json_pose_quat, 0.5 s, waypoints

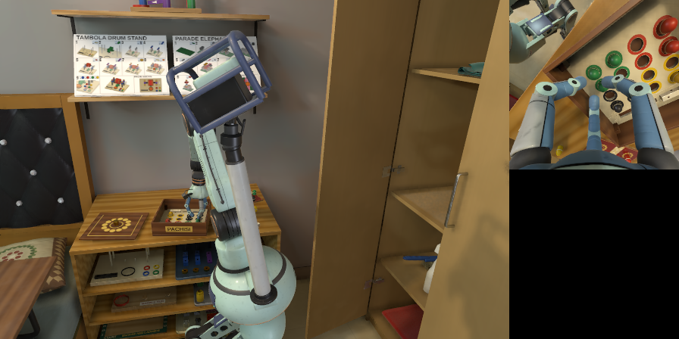R 71 -362 75, 9 8 -99, 29 -96 -5, 28, tips 0 -22 146, 19 11 146, -20 12 146. Base. Camera 86 1085 858, -18 -91 -36, -98 19 1
{"arm": {"position": [0.071, -0.362, 0.075], "rotation": [0.033, -0.988, -0.143, -0.048], "gripper": 0.028, "thumb": [0.000, -0.022, 0.146], "index": [0.019, 0.011, 0.146], "middle": [-0.020, 0.012, 0.146]}, "base": [0.000, 0.000, 0.000]}

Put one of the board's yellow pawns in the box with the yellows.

{"arm": {"position": [-0.023, -0.485, 0.101], "rotation": [-0.016, -0.999, 0.026, -0.038], "gripper": 0.032, "thumb": [0.000, -0.023, 0.146], "index": [0.020, 0.012, 0.146], "middle": [-0.021, 0.012, 0.146]}}
